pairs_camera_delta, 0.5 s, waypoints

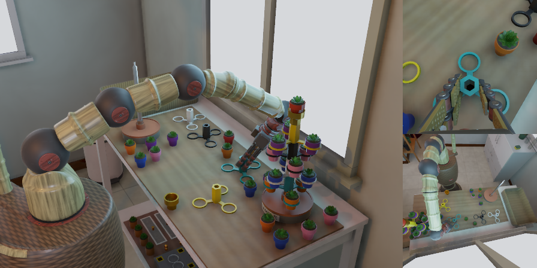R 167 109 1673, -46 67 59, 35 -47 81, 29. Base. Camera 992, -2 -87 -50

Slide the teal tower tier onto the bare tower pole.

position x=-94 y=-164 z=-21 rotation rx=+0.3 ry=+8.1 rz=+4.7 grip=-6
